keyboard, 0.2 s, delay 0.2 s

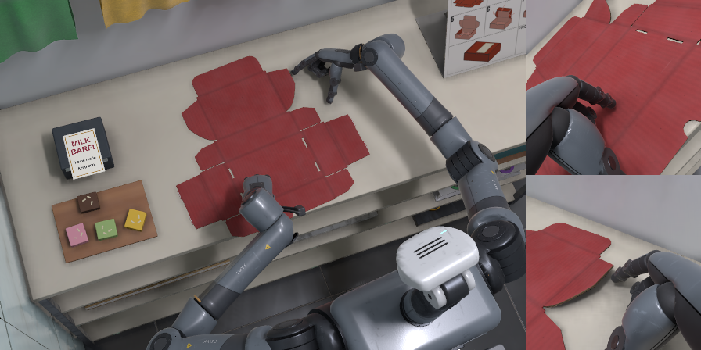R 246 1760 901, -40 79 -46, -68 7 73, 71, tips 17 -12 121, 29 106 123, 6 44 75, -13 40 67. L 116 1752 569, 9 99 -14, 11 -15 -98, 71, tips 17 13 122, 29 -105 124, 6 -44 75, -13 -40 67. Base. Camera 1779, 6 94 34, 100 -6 0

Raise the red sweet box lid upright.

R> a10 f2 s3 q2 L> d1 f13 s5
